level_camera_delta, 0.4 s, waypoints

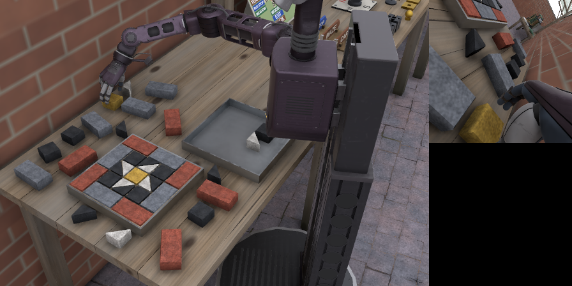R -339 954 1357, -22 97 13, -48 0 -87, 64, tips 12 1 105, 19 78 106, 6 78 105, -8 34 55, -18 33 50. Base. Camera 1002, 0 65 76, 100 0 0

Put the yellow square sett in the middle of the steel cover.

R498516502500499500490t500505500i500496500m500495500r500500499l501500501 B500500500
